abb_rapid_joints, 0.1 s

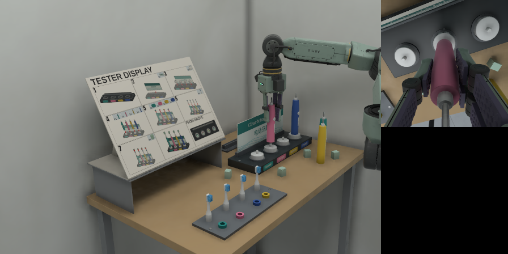R joints 75 115 -76 102 -62 98 51, 662 -140 1012, 0 0 -100, -33 -94 0, 26. Torso joints 614. Base. Camera -83 1053 1442, 66 -69 -31, -73 -68 -4
MoveAbsJ [74.6,115.4,-75.8,101.5,-62.1,97.5,51.5], vmax, fine, tool0;
g_MoveTo 26.3;
Set_torso [613.7];
Set_base [0.0,0.0,0.0];

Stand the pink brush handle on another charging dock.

MoveAbsJ [74.7,115.4,-76.0,101.9,-62.2,97.2,52.1], vmax, fine, tool0;
g_MoveTo 0.0;
